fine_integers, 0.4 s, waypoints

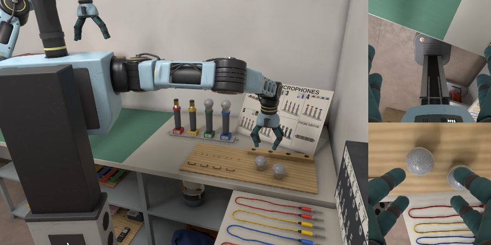R 203 -678 917, 0 1 -100, -41 -91 -1, 50, tips 18 -33 131, 19 33 131, -19 33 131, -19 -33 131. L 482 38 1338, 0 0 -100, 0 -100 0, 112, tips 19 66 131, 19 -66 131, -19 -66 131, -19 66 131. Base. Camera -741 -406 1441, 91 5 -40, 2 -100 -6
20269,-67804,91736,-30651,6623,-4,4976,1828,-3300,13119,1857,3296,13119,-1857,3296,13119,-1857,-3311,13125,48185,3800,133811,-31401,-3,35,11170,1857,6610,13104,1857,-6608,13104,-1857,-6608,13104,-1857,6613,13102,0,0,0

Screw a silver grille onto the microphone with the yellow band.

15192,-71733,88010,-31320,2565,-24,5170,1828,-3400,13119,1857,3328,13118,-1857,3396,13119,-1857,-3313,13123,48201,3805,133830,-31388,-5,18,11170,1857,6610,13104,1857,-6608,13104,-1857,-6608,13104,-1857,6613,13102,-7,-24,-2
